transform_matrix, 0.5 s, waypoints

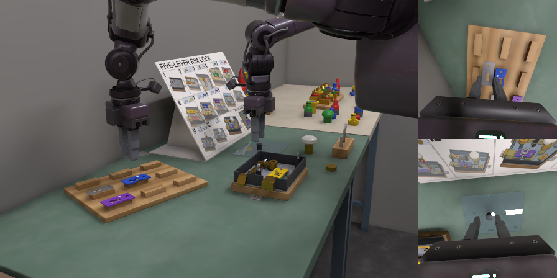R 539 -95 897, 0 0 -100, 38 -92 0, 34. L 572 299 926, 1 0 -100, -100 -6 -1, 23. Base. Camera -214 708 1208, 74 -61 -28, -64 -77 -2
right matrix: 0.923 0.384 0.000 0.539 0.384 -0.923 -0.002 -0.095 -0.001 0.002 -1.000 0.897; gripper: 0.034
left matrix: 0.065 -0.998 0.008 0.572 -0.998 -0.065 -0.001 0.299 0.001 -0.008 -1.000 0.926; gripper: 0.023
base: 0.000 0.000 0.000

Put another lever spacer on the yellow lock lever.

right matrix: 0.923 0.384 0.000 0.539 0.384 -0.923 -0.002 -0.096 0.000 0.002 -1.000 0.897
left matrix: 0.261 -0.965 -0.004 0.428 -0.965 -0.261 -0.004 0.172 0.003 0.005 -1.000 0.953; gripper: 0.000
